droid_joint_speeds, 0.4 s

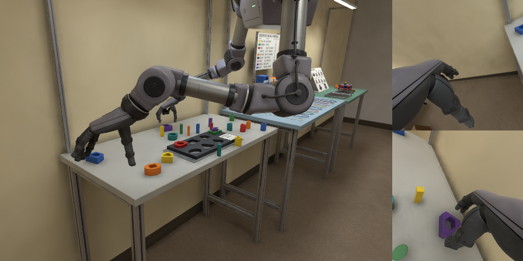R joints -7 36 69 53 -30 -20, 379 -556 912, 0 0 -100, 100 -5 0, 72, tips 15 3 125, 24 90 126, 5 91 126, -11 40 66, -27 37 59. L joints -3 20 105 22 -58 -7, 493 357 1074, 12 3 -99, -98 18 -11, 96, tips 15 12 123, 26 -105 124, 5 -106 125, -16 -106 122, -40 -102 103. Torso joints 726. Base. Camera 329 972 1340, -7 -95 -31, -100 7 2

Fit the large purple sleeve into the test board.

[0.08, -0.05, -0.15, 0.07, 0.03, -0.16, 0.25, 0.000, 0.000, 0.000, 0.000, 0.000, 0.000, 0.000, 0.000, 0.000, 0.000, 0.000, 0.000, 0.000, 0.000, 0.000, 0.00, 0.00, 0.00, 0.00, 0.00, 0.00, 0.00, 0.000, 0.000, 0.000, 0.000, 0.000, 0.000, 0.000, 0.000, 0.000, 0.000, 0.000, 0.000, 0.000, 0.000, 0.000, 0.000, 0.000, 0.000, 0.000]
